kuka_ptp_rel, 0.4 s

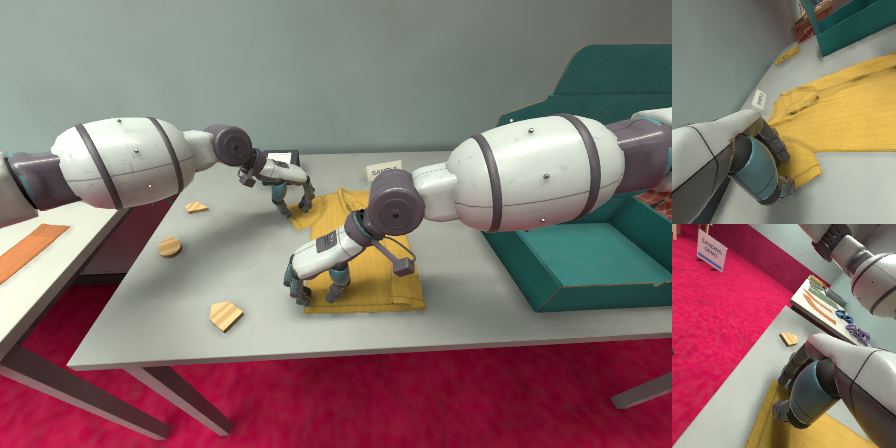R joints 134 45 -115 125 97 -32 -16, 544 2 31, 0 5 -100, 4 100 5, 27, tips 21 34 153, 29 81 155, 6 82 155. L joints 119 39 -95 89 99 -43 -18, 829 53 29, 2 -5 -100, -47 88 -6, 27, tips 21 -34 153, 30 -82 155, 6 -81 154. Torso joints 334. Base. Head -5 42. Camera 247 -7 491, 74 -7 -67, -9 -100 0

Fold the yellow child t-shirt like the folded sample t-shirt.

R: PTP_REL {A1 -0.43, A2 -0.09, A3 -0.16, A4 -0.14, A5 -0.53, A6 0.25, A7 0.09}
R: GRIP(26.7)
L: PTP_REL {A1 -0.49, A2 -0.07, A3 0.01, A4 -0.17, A5 -0.24, A6 0.29, A7 -0.16}
L: GRIP(26.7)
